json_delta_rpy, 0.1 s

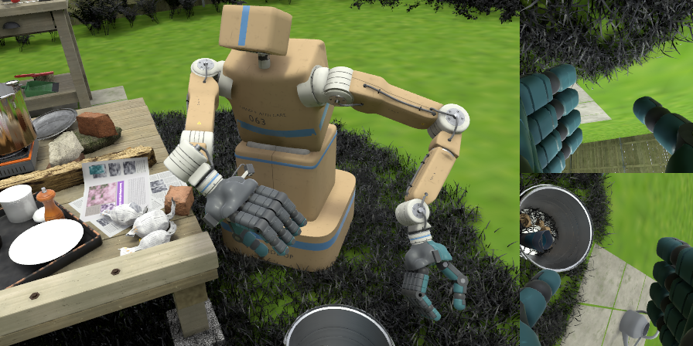R 744 250 593, -2 75 -67, 24 65 72, 109, tips 0 -69 181, 43 66 184, 14 66 184, -14 66 184, -43 66 184. L 498 638 271, 52 44 -73, -56 82 10, 63, tips 0 46 181, 43 -43 183, 14 -43 183, -14 -43 183, -43 -43 183. Camera 1421 563 1217, -77 -38 -51, -40 91 -7

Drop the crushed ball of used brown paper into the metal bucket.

{"right": {"position": {"x": 1.4, "y": -1.2, "z": 1.8}, "rotation": {"roll": -0.1, "pitch": 1.0, "yaw": -1.3}}, "left": {"grip": 0.41}}
